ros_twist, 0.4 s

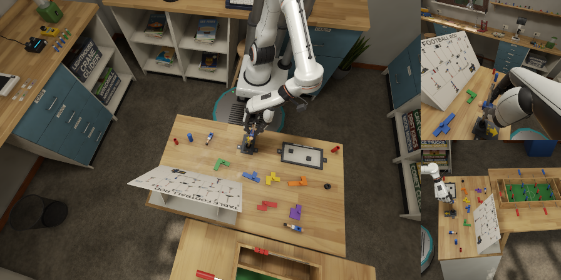R 551 21 194, 41 -2 -91, 1 -100 3, 2, tips 21 51 176, 22 85 177, 9 64 89, -14 61 79, -31 60 72. Base. Camera 947 -27 958, -38 -15 -91, -23 97 -6

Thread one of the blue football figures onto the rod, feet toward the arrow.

twist: {linear: {x: 0.001, y: 0.000, z: -0.190}, angular: {x: 0.00, y: 0.00, z: 0.00}}
gripper: {position: 0.000}
thumb: {thumb_x: 0.000, thumb_y: 0.000, thumb_z: 0.000}
index: {index_x: 0.000, index_y: 0.000, index_z: 0.000}
middle: {middle_x: 0.000, middle_y: 0.000, middle_z: 0.000}
ring: {ring_x: 0.000, ring_y: 0.000, ring_z: 0.000}
little: {little_x: 0.000, little_y: 0.000, little_z: 0.000}
cmd_vel: {linear: {x: 0.000, y: 0.000}, angular: {z: 0.000}}
